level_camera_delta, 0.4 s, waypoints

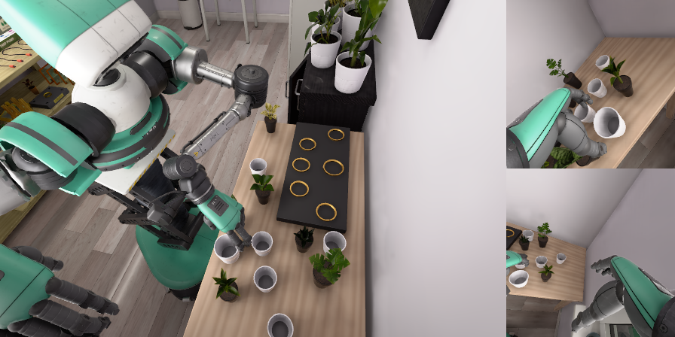R -260 360 88, 8 99 12, 85 0 -53, 96, tips 15 -12 123, 21 106 124, 4 106 125, -13 107 122, -28 104 102. L -108 619 269, 0 100 -1, -83 0 56, 80, tips 15 0 124, 24 -94 126, 6 -94 125, -10 -40 66, -21 -39 60. Camera 723, -5 79 61, 100 7 0

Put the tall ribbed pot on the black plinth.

R500500500 L494545487500500500499t500500500i500500500m500501500r500500500l500500500
